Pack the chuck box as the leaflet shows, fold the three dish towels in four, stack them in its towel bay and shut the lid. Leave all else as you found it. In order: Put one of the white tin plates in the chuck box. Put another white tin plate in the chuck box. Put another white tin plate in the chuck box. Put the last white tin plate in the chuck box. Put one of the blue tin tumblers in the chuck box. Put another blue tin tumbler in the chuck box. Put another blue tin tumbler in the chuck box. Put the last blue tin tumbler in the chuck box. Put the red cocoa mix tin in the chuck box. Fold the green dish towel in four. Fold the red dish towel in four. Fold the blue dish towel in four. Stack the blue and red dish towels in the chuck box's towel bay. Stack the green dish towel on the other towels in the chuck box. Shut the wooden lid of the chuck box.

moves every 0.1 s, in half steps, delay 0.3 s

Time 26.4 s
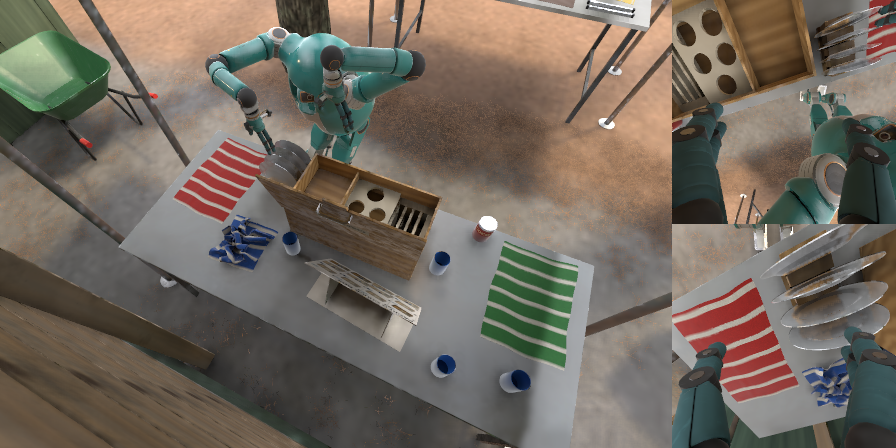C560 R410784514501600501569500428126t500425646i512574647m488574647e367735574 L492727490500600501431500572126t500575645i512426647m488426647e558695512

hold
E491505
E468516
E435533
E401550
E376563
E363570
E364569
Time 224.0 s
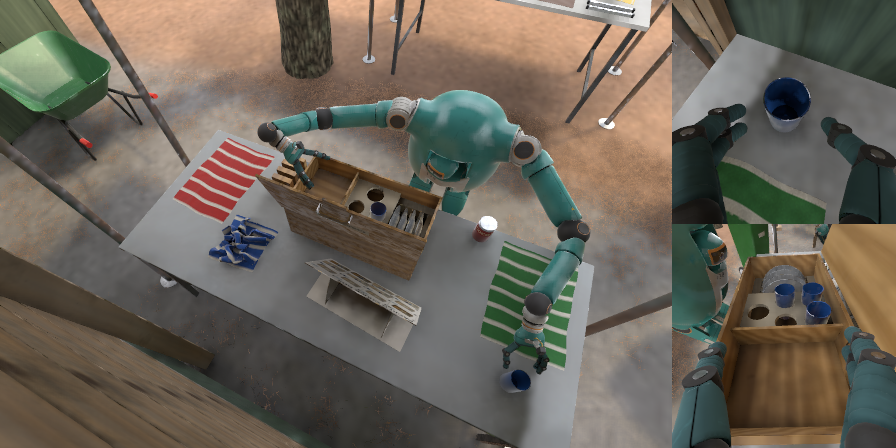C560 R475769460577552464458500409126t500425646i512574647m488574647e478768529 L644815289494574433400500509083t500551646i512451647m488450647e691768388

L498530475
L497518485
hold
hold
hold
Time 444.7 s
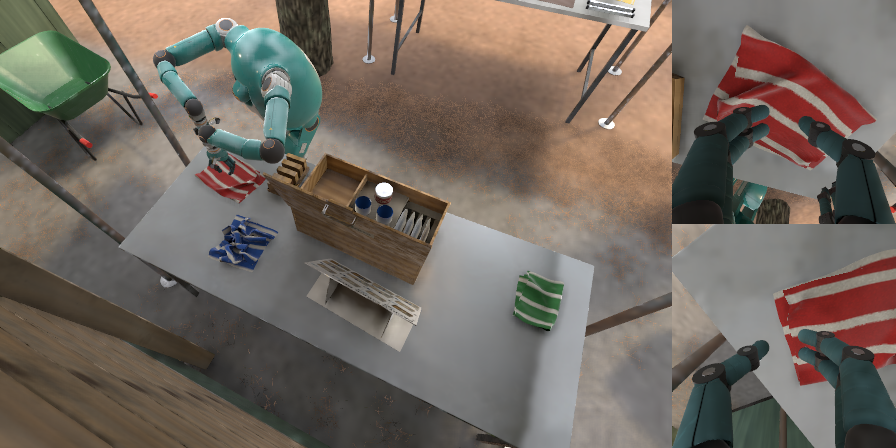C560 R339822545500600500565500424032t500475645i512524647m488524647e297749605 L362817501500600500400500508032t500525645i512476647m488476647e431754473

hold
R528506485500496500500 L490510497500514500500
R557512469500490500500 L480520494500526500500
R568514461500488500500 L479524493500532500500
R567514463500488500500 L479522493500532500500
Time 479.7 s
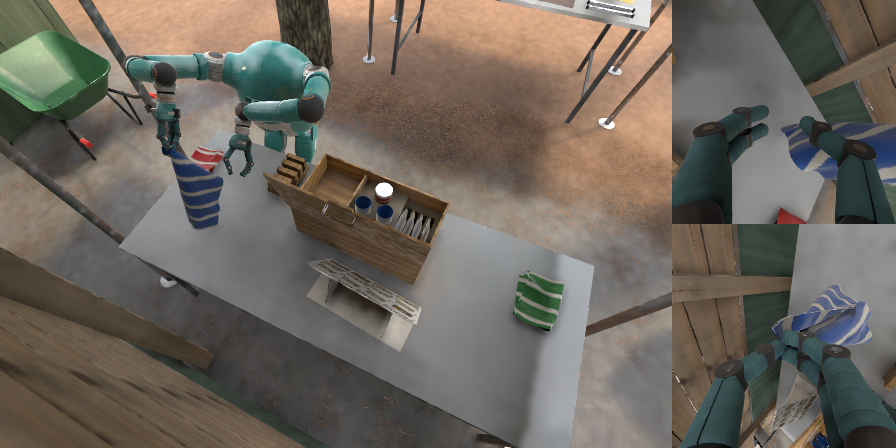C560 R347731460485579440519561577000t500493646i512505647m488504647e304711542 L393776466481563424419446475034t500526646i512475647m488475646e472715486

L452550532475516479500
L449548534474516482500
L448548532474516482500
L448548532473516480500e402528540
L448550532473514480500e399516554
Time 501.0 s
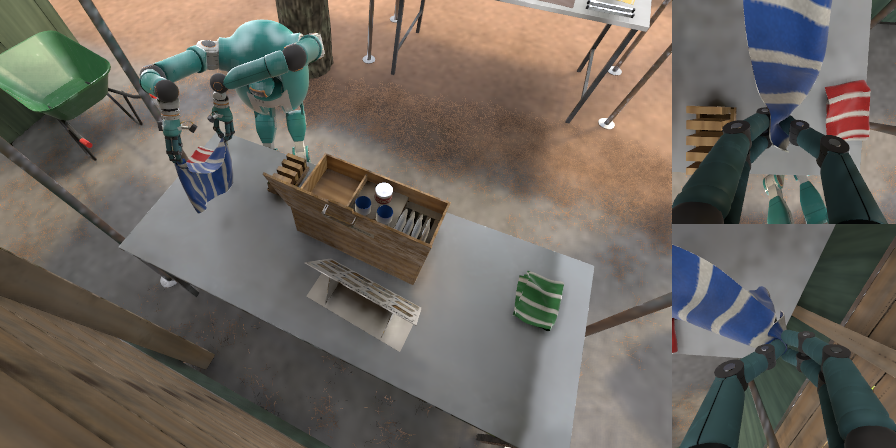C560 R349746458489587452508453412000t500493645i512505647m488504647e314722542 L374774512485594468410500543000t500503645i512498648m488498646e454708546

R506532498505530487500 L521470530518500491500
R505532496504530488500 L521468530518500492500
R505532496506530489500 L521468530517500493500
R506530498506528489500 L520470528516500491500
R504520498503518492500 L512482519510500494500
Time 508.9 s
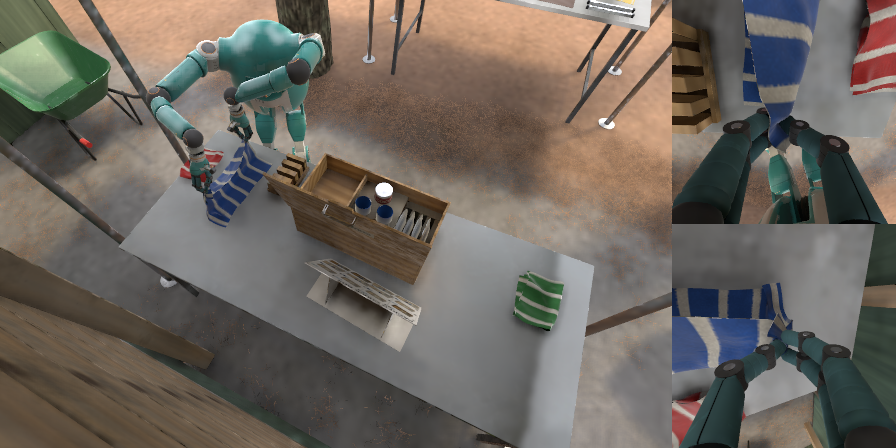C560 R351802465491594467459467415000t500494645i512505646m488504647e308747541 L384803535497600494409500542000t500503645i512498648m488498645e456720541

R476524510504500500500 L483526507502500499500
R473524509504500500500 L486526508504500498500
R473524509504500500500 L487526505
R477524507504500498500 L496526502500500496500
R483526507504500498500 L507524497500500494500
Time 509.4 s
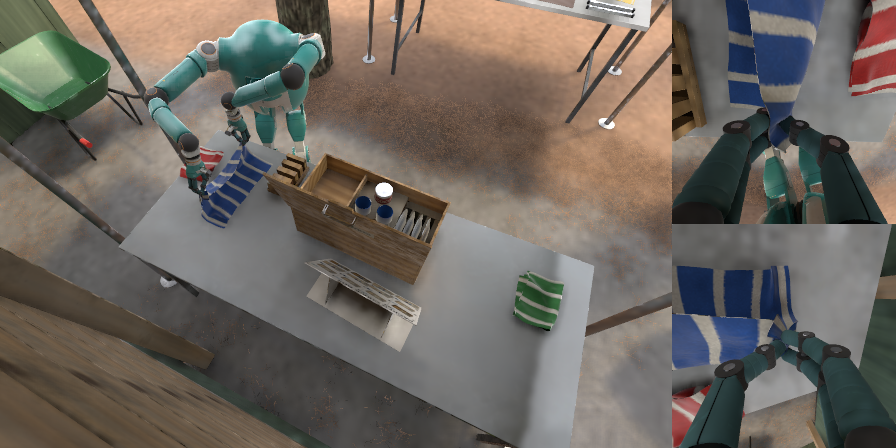C560 R344809468491595472459470414000t500494645i512505646m488504647e304750543 L380810537498600495409500542000t500503645i512498648m488498645e450725540

R496524502503500497500 L517520493501500491500
R510522494500500496500 L520518490499500492500
R520522490498500494500 L520516490499500492500
R521520489498498494500 L520516492499500492500
R521518489496498495500 L522518491499500492500
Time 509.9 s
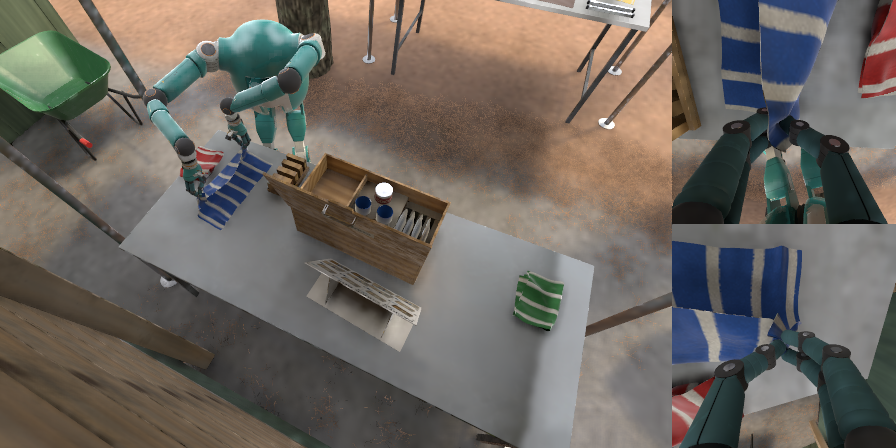C560 R339815469493596475459474413000t500494645i512505646m488504647e301753545 L380816537503600496409504542000t500503645i512498648m488498645e447729540

R523518488496500495500 L521518489499500492500
R525520487498500494500 L521518489498500494500
R525520487498500494500 L521520489498500494500
R525522487496500495500 L524520490498500494500e502502499
R525522487496498495500 L522520491498500494500e502502499
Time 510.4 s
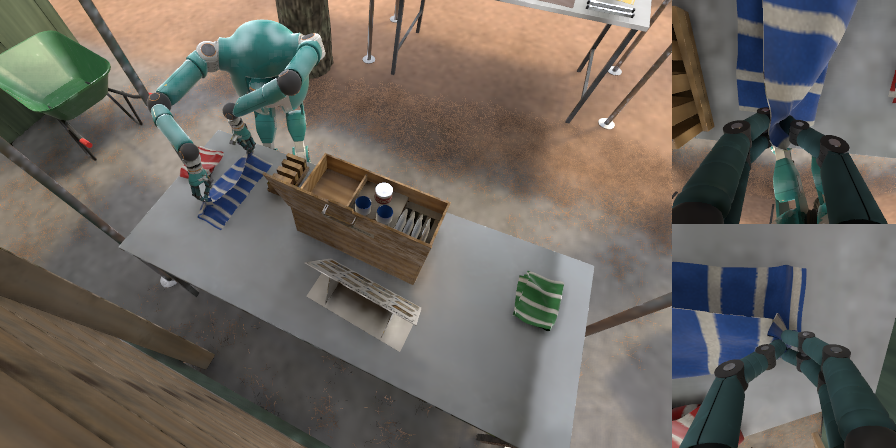C560 R345821466497596472458474413000t500494645i512505646m488504647e304756543 L386821534510599495410511542000t500504645i512498647m488498645e447731539

R525522487496498495500 L521518489498500494500e504504498
R521520489 L522518491e506506498
R515512494 L515510494
R506504498499500498500 L504504498499500498500
R500502500
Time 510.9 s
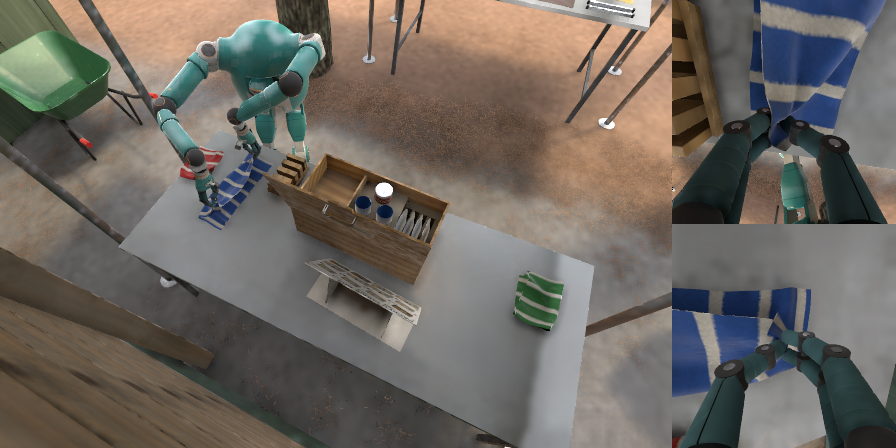C560 R352827463502595470458474413000t500494645i512505646m488504647e308761541 L392826532515599493410516542000t500504645i512498647m488498645e448732539

hold
hold
hold
hold
hold
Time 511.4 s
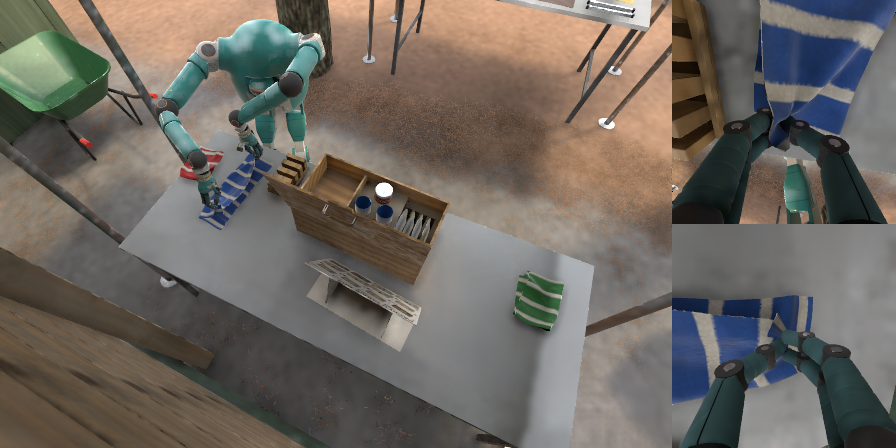C560 R354828462503595469457473414000t500494645i512505646m488504647e310762541 L394828531516598493411518541000t500504645i512498647m488498645e448732539

R507508495503500501500 L509506496
R514516492506500500500 L517514493498500496500
R518518491508500499500 L520518492
R515518489507500497500 L518518491498502496500
R515518489507500497500 L518518491498502494500
R516518491506500500500 L518518492498500494500
R516518491506500500500 L518518492
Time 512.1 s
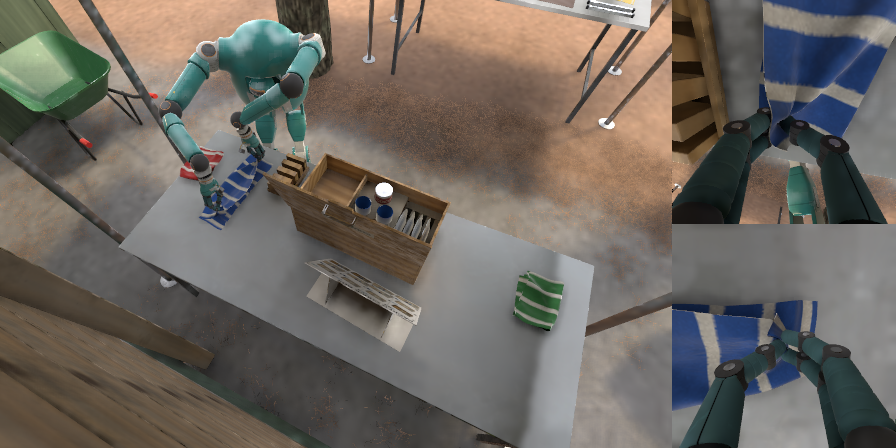C560 R356831461503596473457477413000t500494645i512505646m488504647e314763539 L396830529518598492411519541000t500504645i512498647m488498645e449733538

R514518492506500498500 L518516492497500497500
R508510494504500498500 L511510495
L504504498499500498500
L500500500
hold
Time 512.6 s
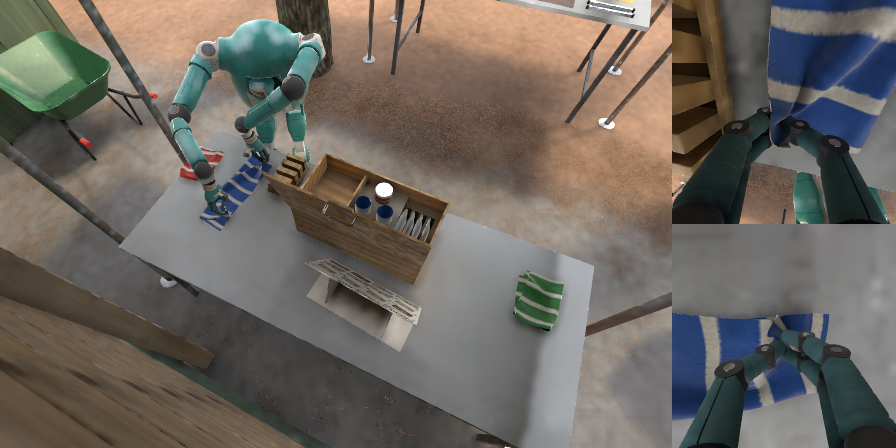C560 R360836458505598479457484411000t500494645i512505646m488504647e323766536 L402835527521597490412524541000t500504645i512498647m488498645e450736538

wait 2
Rt500513493i500490495m500490495 Lt500476484i500520488m500517491
Rt500501497i500502498m500502498 Lt500493493i500504495m500502497
Rt500487500i500514500m500515500 Lt500514499i500485499m500485501
Rt500482500i500518500m500520500 Lt500521500i500481499m500478501
Rt500481501i500518501m500519500 Lt500523501i500476500m500477501
Rt500490501i500510501m500511501 Lt500514501i500485501m500487501
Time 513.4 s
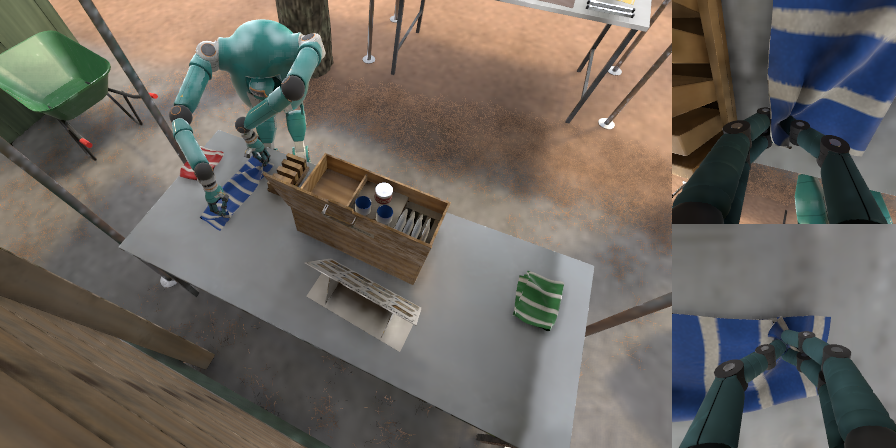C560 R361837458505598480457484411000t500493645i512506646m488504647e324766536 L402835527522597490412524541000t500504645i512498647m488498645e450736538

Rm500504500 Lt500504501i500493501m500495501
Ri500501500 Li500499500
Li500501500m500501500
Lt500499500
L502500499
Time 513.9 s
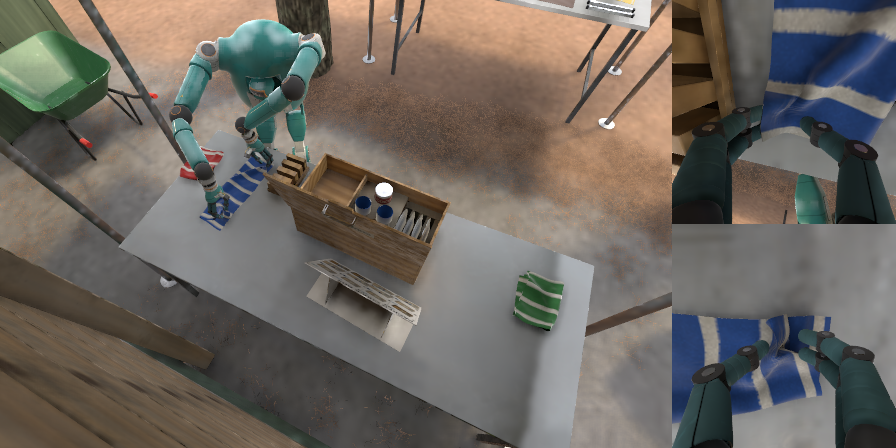C560 R361837458505598480457484411032t500475646i512524647m488524647e324766536 L402835527522597490412524541034t500526646i512475647m488475647e450736538

R499500498
R499496498 L502496499501500502500
R498488496502500499500 L501488497
R498480496 L501480497502500504500
R500476496503498501500 L499476498502500506500
R498474496503498503500e508478492 L498474496502500506500
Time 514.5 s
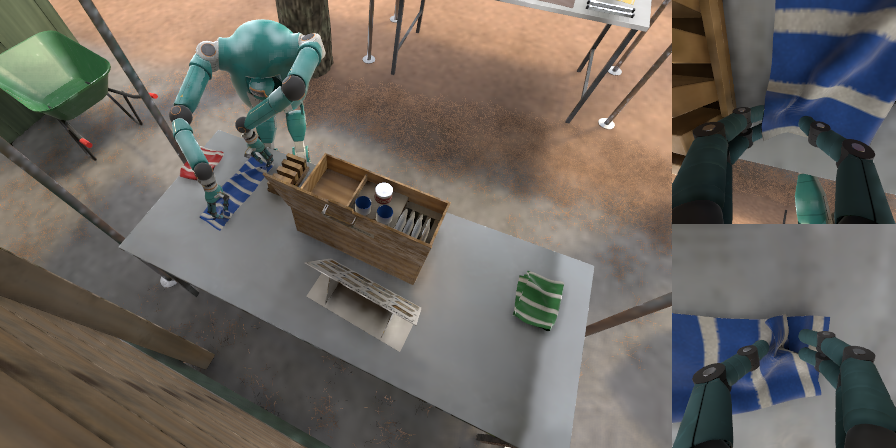C560 R361836458505598480457484411032t500475646i512524646m488524646e324766536 L402834527521597490412524541032t500525646i512476646m488476647e451736538

R498472496504500500500 L498472496502500506500
R493470505505494502500 L494468492504492509500
R492464518506482504500 L485464485505482511500
R491460530507474506500 L481462480505474513500
R488458533507470506500 L478462479504470516500
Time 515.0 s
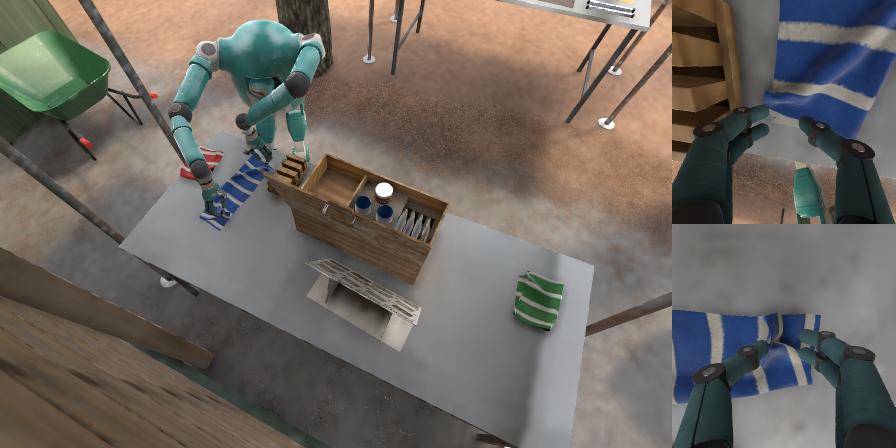C560 R360829457505598483458487410032t500475646i512524646m488524646e326762534 L402828526516598492411518541032t500525646i512476646m488476647e455732537

R489460535507468506500 L476460478504468516500
R489460535507468506500 L476460478504468516500
R492468527506476504500 L482470482505476511500
L490486491502488506500
R499498503 L497498499
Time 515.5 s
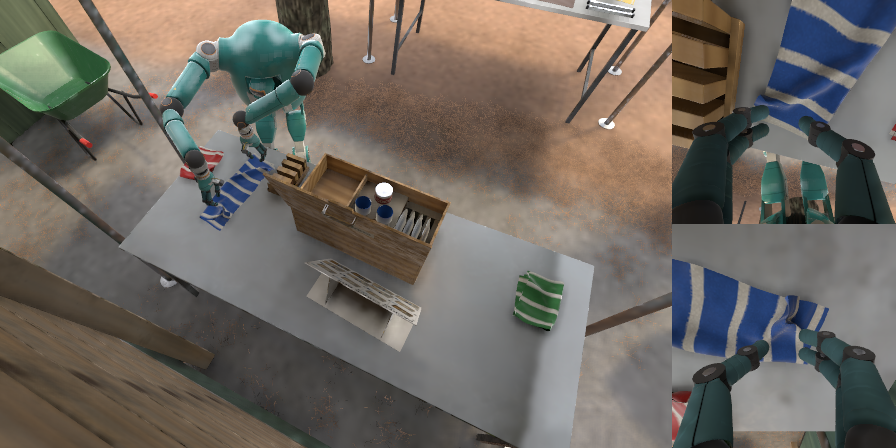C560 R357818465503599490483490402032t500475646i512524646m488524646e319756536 L396817521504600499402504517032t500525646i512476646m488476647e460729538

hold
R500500500500500500500
B502502495
B507506482
B515512464
B521517449
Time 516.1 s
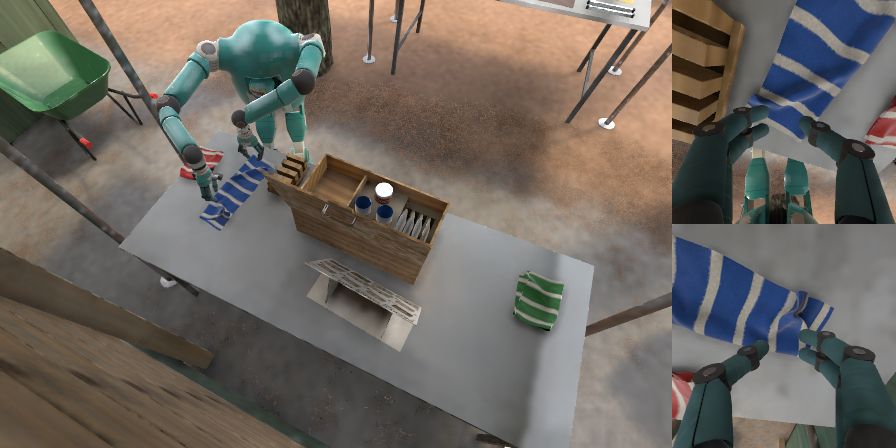C560 R356815468503600492491492401032t500475646i512524646m488524646e316754537 L394814519500600500400500509032t500525646i512476646m488476647e461729538

B525519441
B525519440
B523517446
B517514459
B509508477
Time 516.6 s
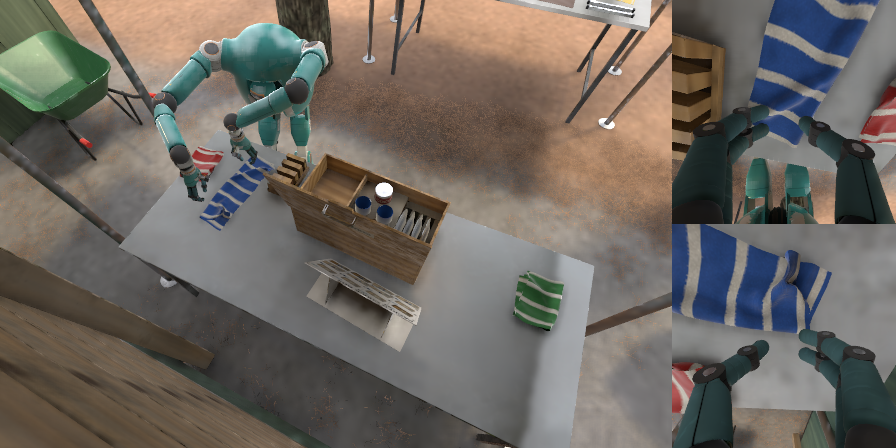C560 R341815468501600491477492403032t500475646i512524646m488524646e310754542 L385814514500600500403500523032t500525646i512476646m488476647e454729523

hold
hold
hold
hold
hold
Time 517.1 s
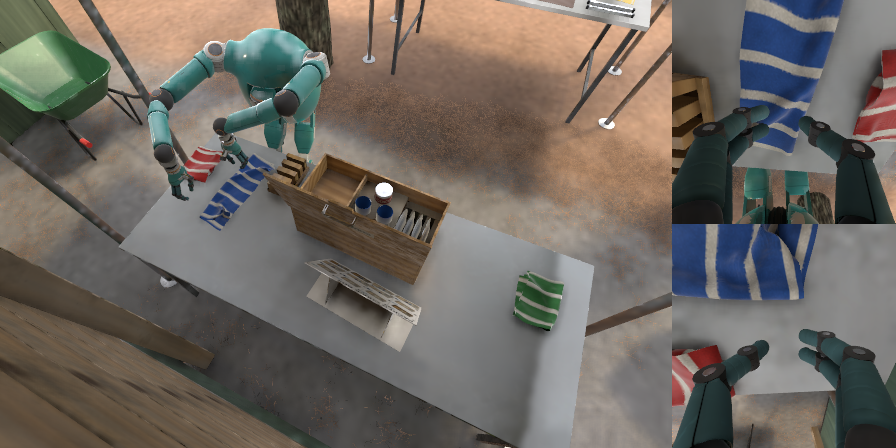C560 R327816470500600491465492407032t500475646i512524646m488524646e306754548 L376814510500600500406500535032t500525646i512476646m488476647e446729510

hold
hold
R505500506500484500500 L504500495500492500500
R510502510501468502500 L508502491500484500500
R511502511501462502500 L510504490501482502500
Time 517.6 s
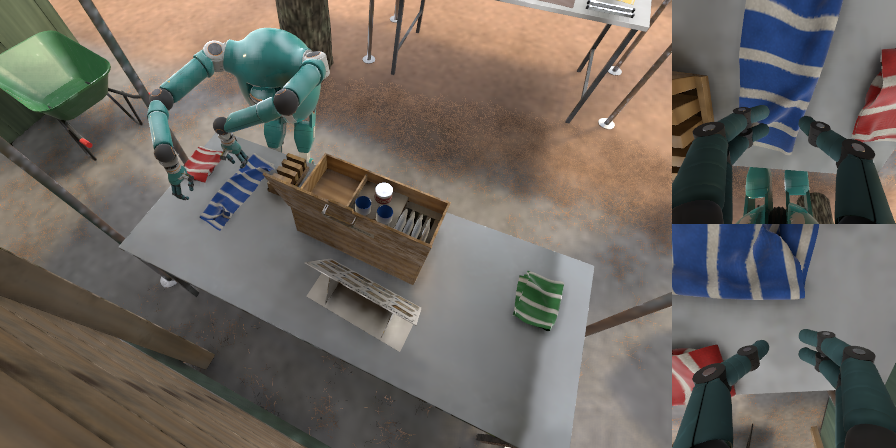C560 R327815471500600491465492407032t500475646i512524646m488524646e306754548 L376814510500600500406500535032t500525646i512476646m488476647e446729510

R510502513501460502500 L508504491503482500500
R511502514501460502500 L507502489502482499500
R513504513501462502500 L507502489500482500500
R511502511500462503500 L509502488500482500500
R510502513500462503500 L510502490500482500500
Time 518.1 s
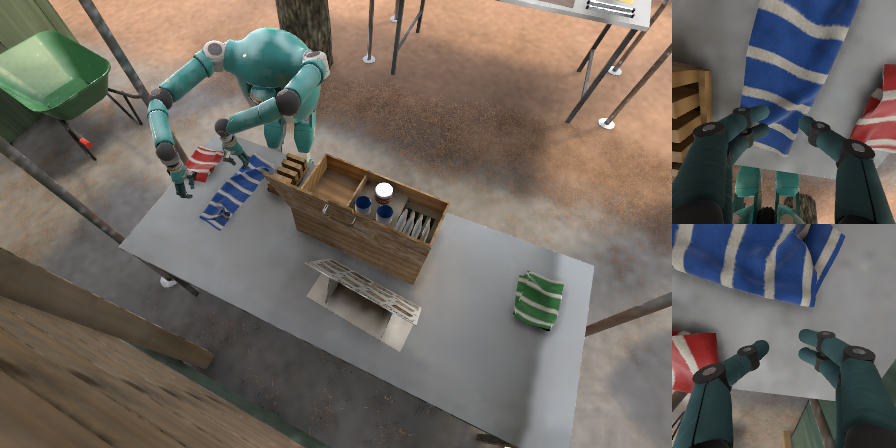C560 R329816473502600492491492401032t500475646i512524646m488524646e304755549 L378815508499600501403499523032t500525646i512476646m488476647e448729510

R510502513501462502500 L508502491501482502500
R513502513501462502500 L508502491503484500500
R513502513501462502500e497494502 L509504488502482499500
R511502511501462502500 L509502488500482500500
R511502511501462502500 L507502489501482502500
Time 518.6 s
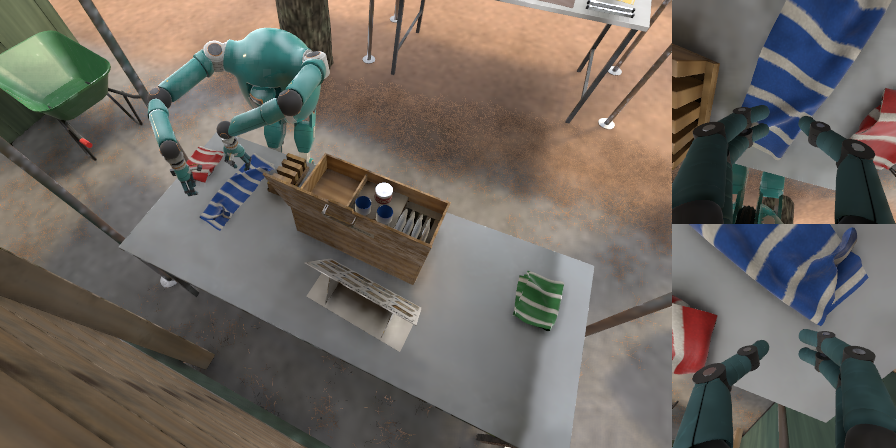C560 R332816477503600493527493404032t500475646i512524646m488524646e303755550 L380815505499600501400499506032t500525646i512476646m488476647e450729509

R513502513501462502500 L508504491501482502500
R513502513501460502500 L507502489500482500500
R511502511501462502500 L507502489500484500500
R513504513501462502500 L507502489502482499500
R513504513501462502500 L510502490502482499500
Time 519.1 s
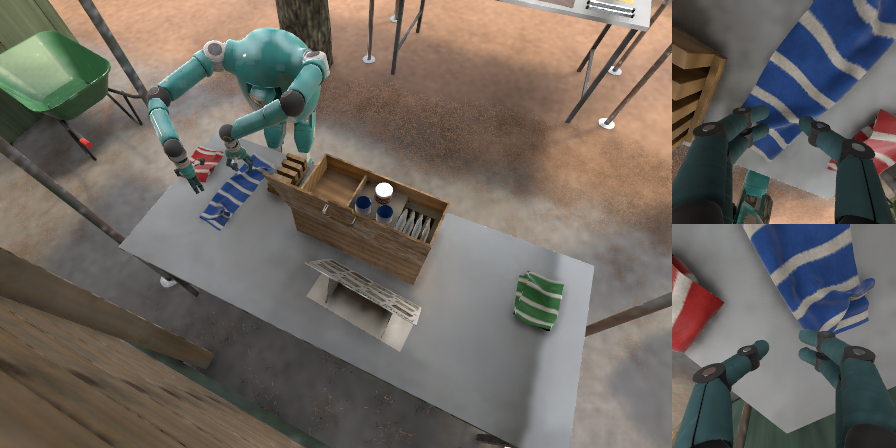C560 R335817480503600495559494420032t500475646i512524646m488524646e302755551 L382816502498600502401498489032t500525646i512476646m488476647e452729508

R513504513500462503500 L510502490501482502500
R513506513498462501500 L507504489501482502500
R514506515500462500500 L505506491500482500500
R514506515501462502500e498496501 L505506491500482500500
R515508513500460503500e498494501 L507504489500482500500
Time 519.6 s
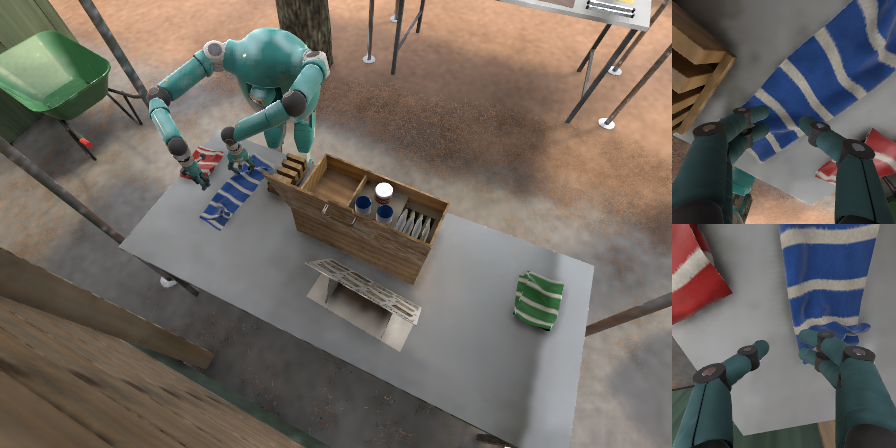C560 R338818484503600496584495446032t500475646i512524646m488524646e301755552 L385817500497600503404498473032t500525646i512476646m488476647e454729508

R518508514498460501500 L507504489503482500500
R518510517500462500500 L504506489503484500500
R517510515500462500500 L503508490500484500500
R519512515498462501500 L503508490500482500500
R521514517498462501500 L504508492500482500500
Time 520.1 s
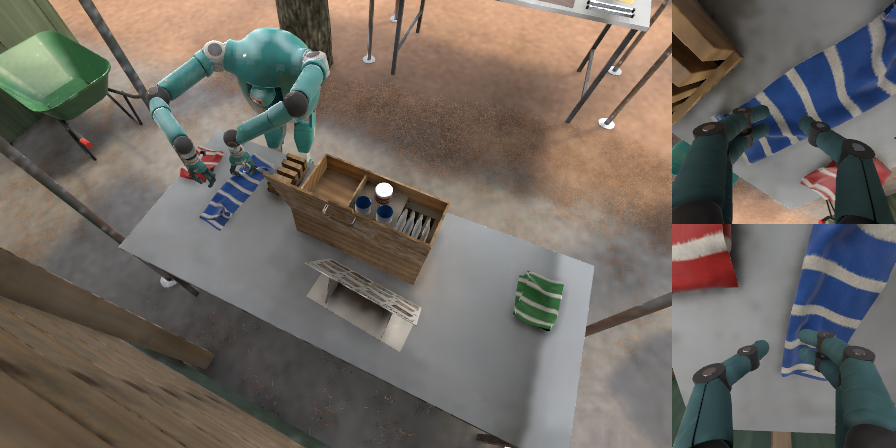C560 R343820488503600497598496481032t500475646i512524646m488524646e300755552 L386818497497600503410498457032t500525646i512476646m488476647e455730507

R521516517498462501500 L503510490501482502500
R521516517498462501500 L501510489503482500500e496500501
R522516518498462501500 L500512490502482499500e493504501
R522516518498462501500 L498514491500482500500e493504501
R522518518498462501500 L497518492500482500500e494510499
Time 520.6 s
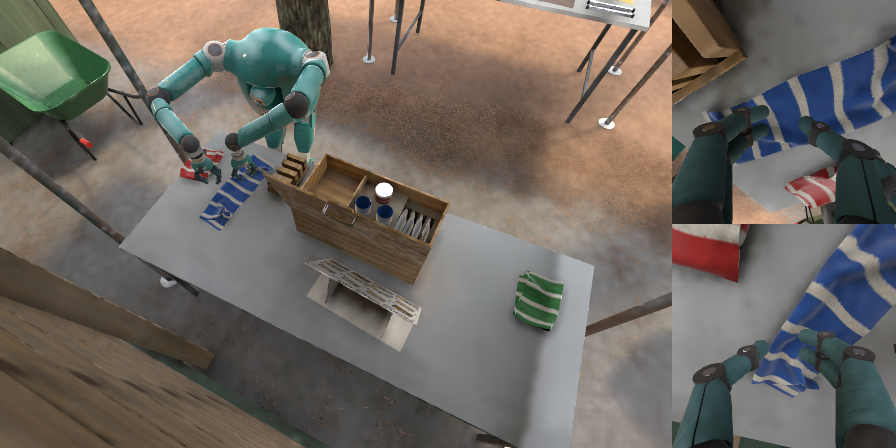C560 R348823492504600497599497516032t500475646i512524646m488524646e300757553 L387820494496600503418498443032t500525646i512476646m488476647e456731507

R522518518497460500500 L493518491501482502500e492514499
R522518518497462500500 L491522492503482500500
R521516517498462501500 L491522492502482499500
R523518517498462501500 L492526493502484499500
R521516517497462500500 L491524492500484500500
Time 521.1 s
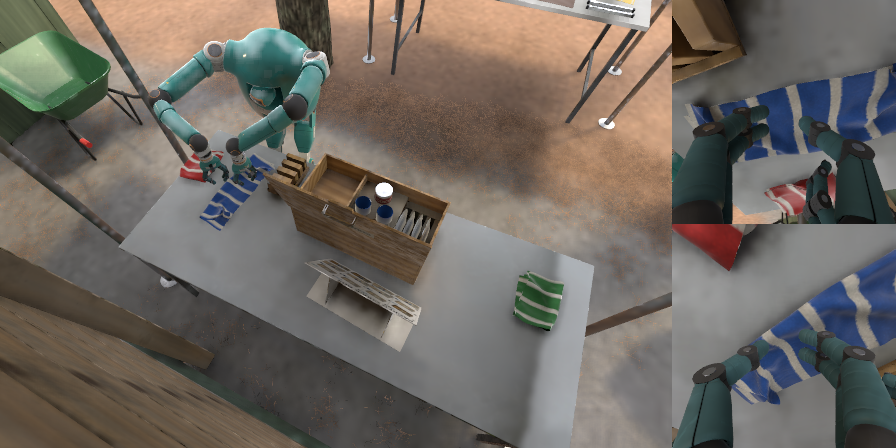C560 R354828497505600496586498551032t500475646i512524646m488524646e300759553 L386824492495600503429499430032t500525646i512476646m488476647e454733507

R522516518497462500500 L491522492501482502500
R519516515498464501500 L489522493501482502500
R513510510500478500500 L494514495
hold
L500500500
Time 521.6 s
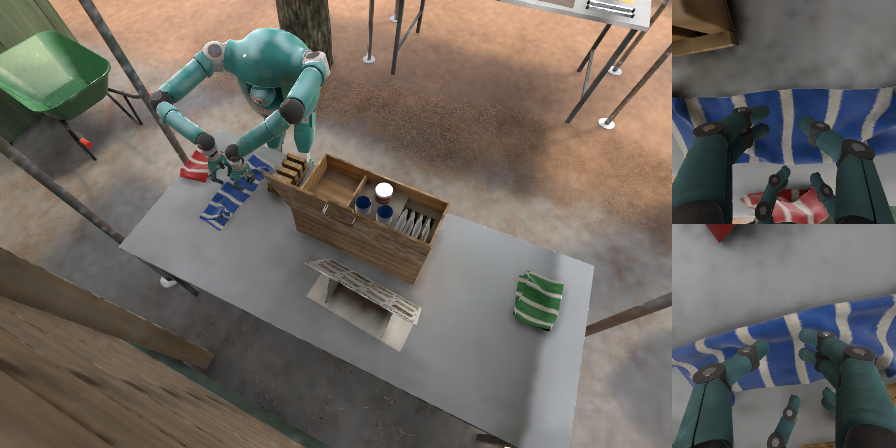C560 R360832502506600496563500578032t500475646i512524646m488524646e301762553 L384830490494600504441500419032t500525646i512476646m488476647e450738507

R500500500500500500500
R500502500 L500502500
R500512503 L498510501
R502520506e500504500 L496520501
R501524507 L494524502
R499522506 L496522501
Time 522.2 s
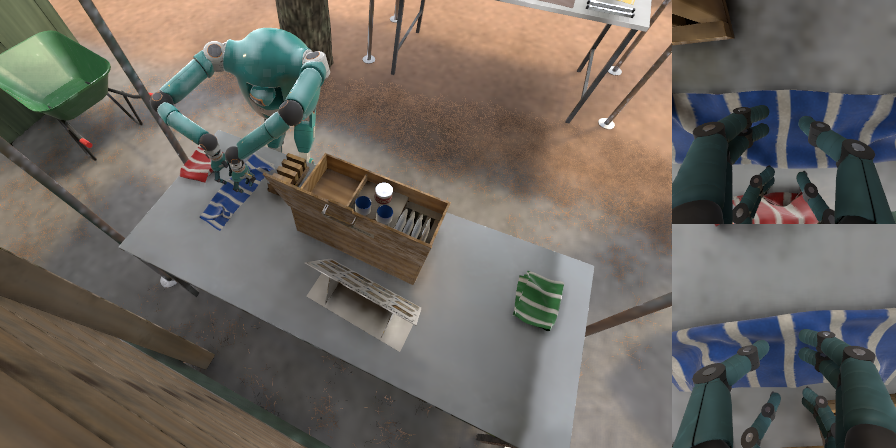C560 R361833503506600496555500584032t500475646i512524646m488524646e301763553 L383832489494600504445500416032t500525646i512476646m488476647e449740507

R501520504 L497518500500498500500
R501514502 L497514500
R500512500 L500512500500500500500
R500512500 L500512500
R500512500 L500510500
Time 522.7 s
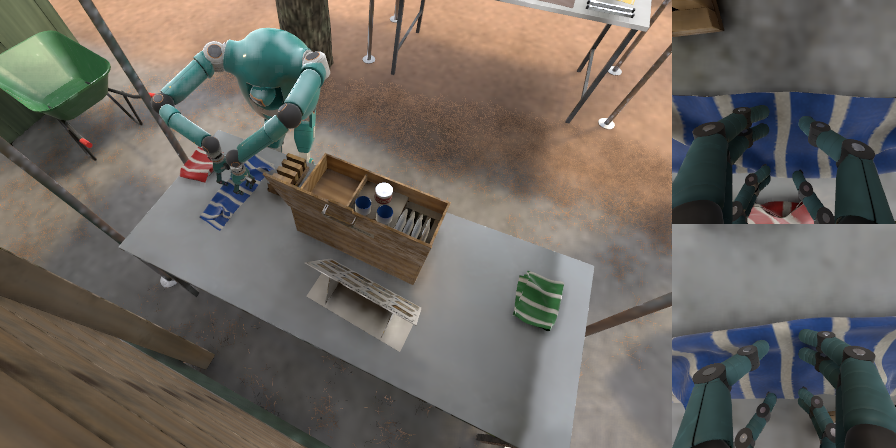C560 R361839505506600496555500584032t500475646i512524646m488524646e301765553 L382838489494600504446500416032t500525646i512476646m488476647e447744507

R500510500 L500508500
L500508500
R500504500 L500508500
Li500500501
Ri500500501
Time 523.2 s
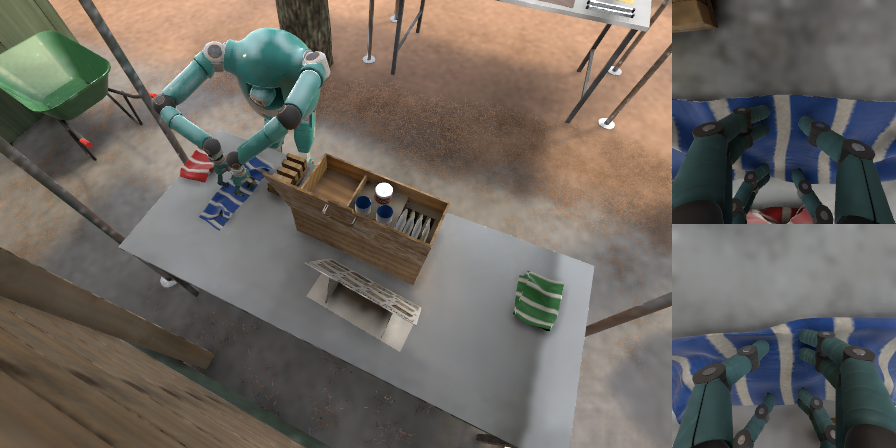C560 R362842505506600496555500584032t500475646i512524646m488524646e302766553 L382840489494600504446500416032t500525646i512476646m488476647e447745508

Rt500505500i500497501m500496500 Lt500495500i500502501m500504500
Lt500494500i500503501m500505500
Rt500505500i500496501m500496501
Rt500505500i500496500m500496500 Lt500494500i500503501m500505500
Rt500505500i500495500m500495500 Lt500494500i500503501m500505500
Rt500505500m500494500 Lt500494500i500503501m500505500
Rt500505500i500496501m500495500 Lt500494500i500504501m500505500
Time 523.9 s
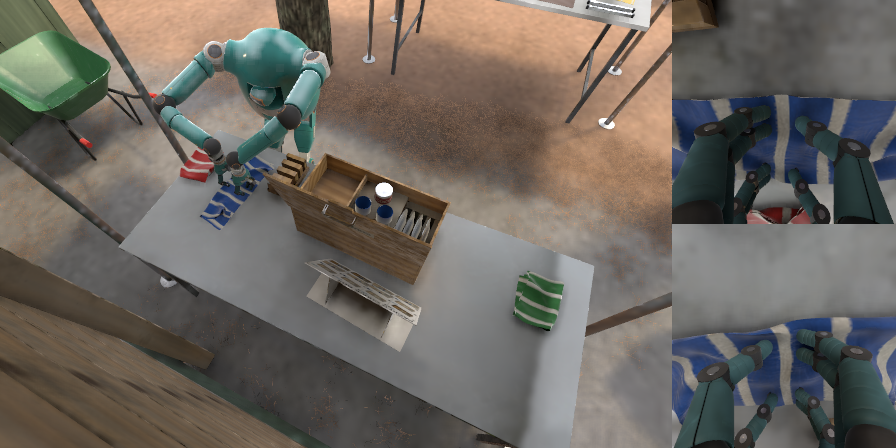C560 R362842505506600496555500584025t500479646i512521646m488521647e302766553 L382840489494600504446500416024t500521646i512478646m488480647e446745508

Rt500505500i500496501m500495500 Lt500494500m500505500
Rt500506500i500496501m500494500 Lt500493499i500504500m500505500
Rt500506500i500495500 Lt500493499i500499500m500505500
Rt500506500i500495500m500494500 Lt500493499m500505500
Rt500506499i500495500m500494499 Lt500498499m500505500
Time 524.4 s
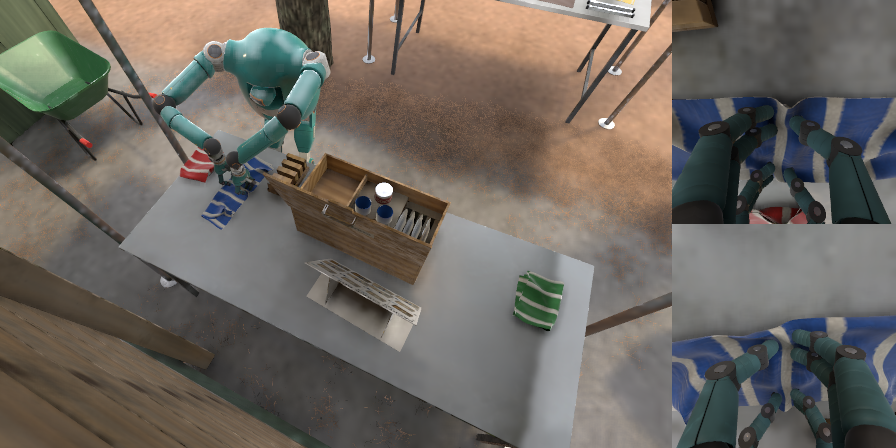C560 R362842505506600496555500584012t500486646i512516647m488514647e302766553 L382840489494600504446500416013t500514646i512481646m488486647e446745508

R497504500t500507499i500495500m500494499 Lm500505500
Rt500507499i500498500m500494500 Li500499501m500506500
Ri500500499m500495500 Lm500506500
Rt500505499m500495500 Lm500507499
Rt500506497i500495499m500497498 Lt500494498i500503500m500505498
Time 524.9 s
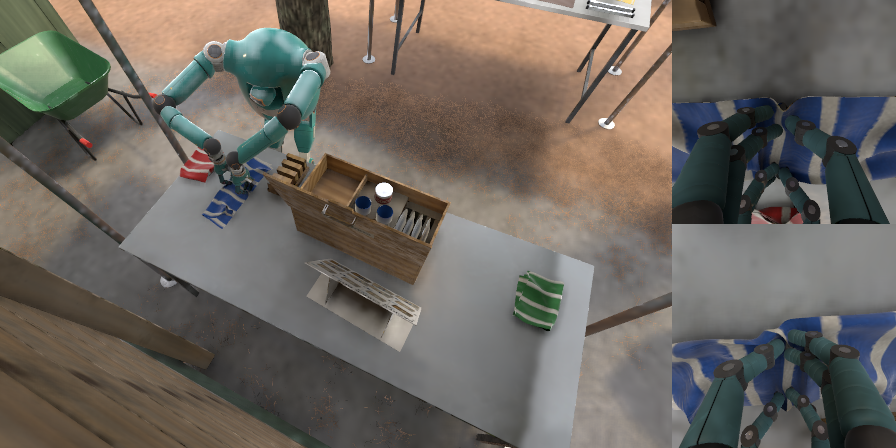C560 R362842505506600496555500584000t500492646i512512647m488507647e302766553 L381840489494600504446500416007t500510646i512480646m488492647e446745508

Rt500511494i500490497m500493496 Lt500488495i500508498m500509495
Rt500516491i500486496m500489494 Lt500482492i500512497m500512493
Rt500517491i500486495m500489494
Lm500513493
Li500505498m500515493
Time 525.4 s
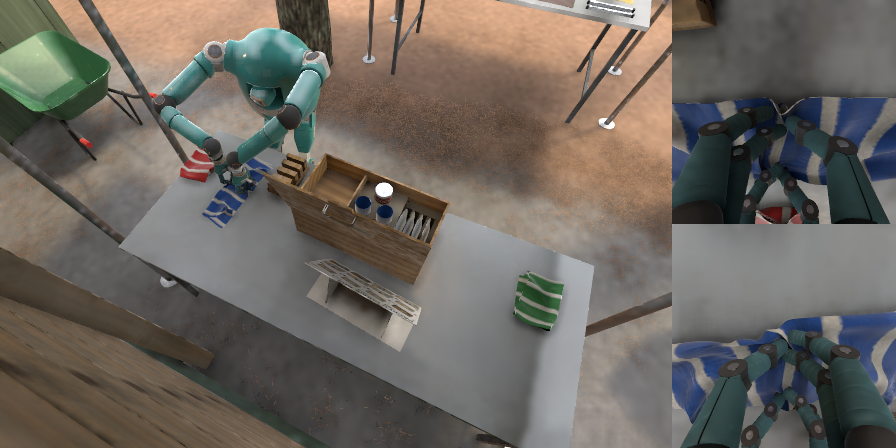C560 R362842505506600496555500584000t500496646i512512646m488503646e302766553 L382840489494600504446500416003t500509645i512482646m488496647e446745508

Lt500486493
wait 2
R497500500 L503502500
R497494500 L503498500
R499484498 L503490500
R500476500 L501480502i500504499
R501470502500498500500 L501470502t500489494
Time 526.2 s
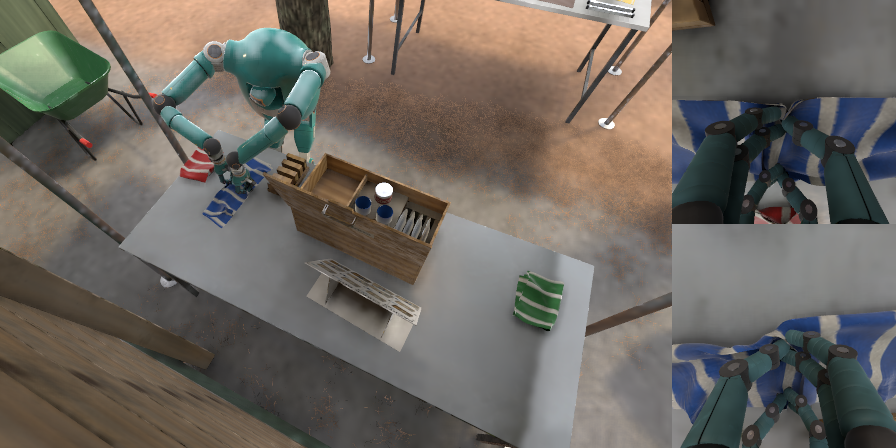C560 R362842505506600496555500584000t500498645i512510646m488502646e302766553 L381840489494600503446499416000t500506644i512489644m488495647e447745508

R501466502 L502466503500498500500i500505499
R501462502 L501462502m500510495
R501464502 L501462502
R501466502500498500500 L501462502
R500466500 L500466503502498499500t500490495
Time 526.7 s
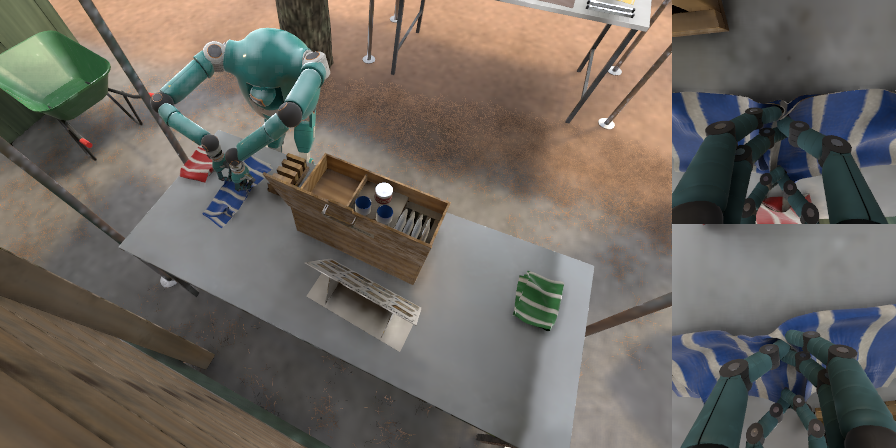C560 R362835505506600496554500584000t500498645i512509646m488502646e301763553 L382834490494600503446500416000t500501642i512489644m488500645e448741507

R498478501 L501480502
L500494500
Lm500511495
Li500506498
hold
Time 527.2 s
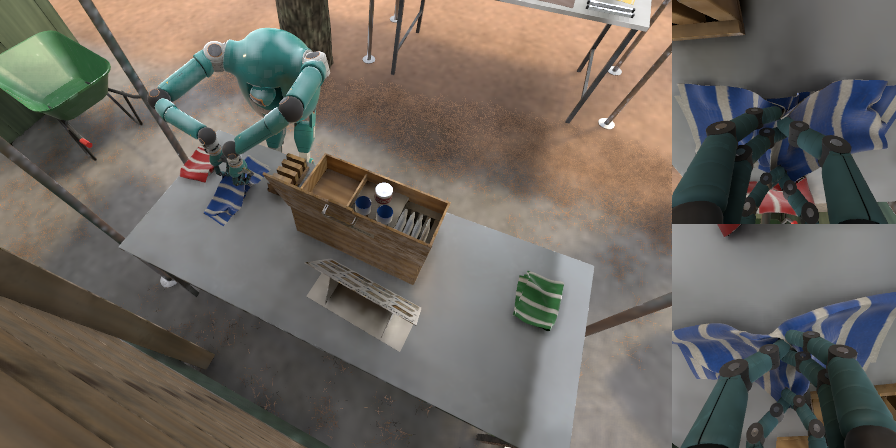C560 R362827505506600496553500585000t500498645i512509646m488502646e300759554 L382825490494600504447500415000t500501643i512489644m488500646e450735508

hold
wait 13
R500510500498500497500 L500508500
R499520498497500492500 L502516499
R497526500495502491500 L500522497500502500500
R497524500493502491500 L500520497
